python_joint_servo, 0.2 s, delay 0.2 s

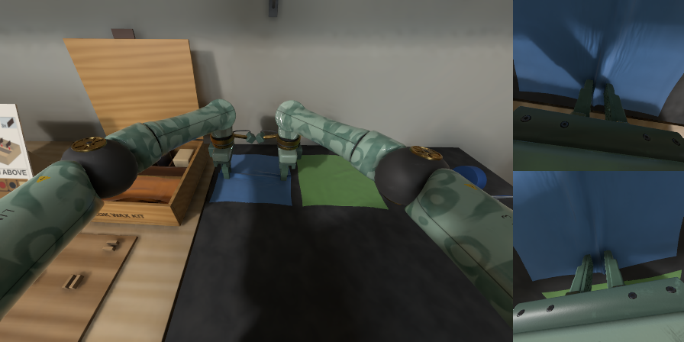R joints 98 6 -85 43 116 -106 -17, 670 -91 13, 0 0 -100, 100 -4 0, 20. L joints 101 5 -96 39 123 -101 -27, 677 101 13, 0 0 -100, -100 6 0, 19. Torso joints 199. Base. Head 0 42. Camera 214 0 438, 74 0 -67, 0 -100 0
right.servo_j([1.706, 0.096, -1.487, 0.747, 2.022, -1.849, -0.295])
right.gripper.move(0.020)
left.servo_j([1.770, 0.084, -1.669, 0.688, 2.149, -1.756, -0.479])
left.gripper.move(0.019)
torso.move(0.199)
base.move(0.000, 0.000, 0.000)
head.move(0.002, 0.732)

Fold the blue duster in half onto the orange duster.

right.servo_j([1.702, 0.099, -1.488, 0.753, 2.017, -1.843, -0.294])
right.gripper.move(0.013)
left.servo_j([1.766, 0.079, -1.673, 0.682, 2.144, -1.755, -0.478])
left.gripper.move(0.013)
